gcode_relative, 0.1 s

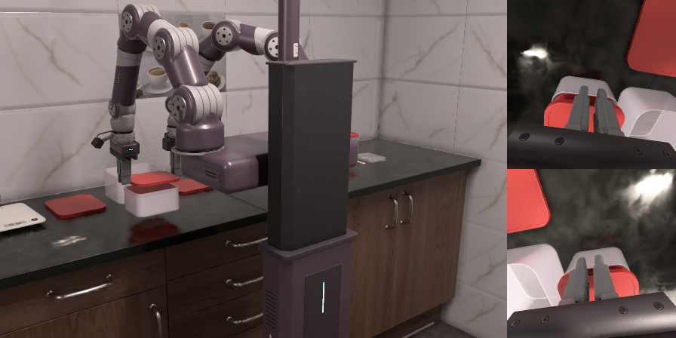R 436 48 960, 8 1 -100, -100 1 -8, 13. L 439 229 964, 9 -1 -100, 100 -1 9, 13. Base. Camera -1079 870 1411, 78 -58 -25, -60 -80 0

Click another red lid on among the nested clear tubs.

T1 G91 G1 X-0.2 Y0.4 Z0.1 A0.0 B0.0 C0.0 S12.7
T2 G91 G1 X-0.3 Y0.4 Z0.0 A0.0 B0.0 C0.0 S12.8
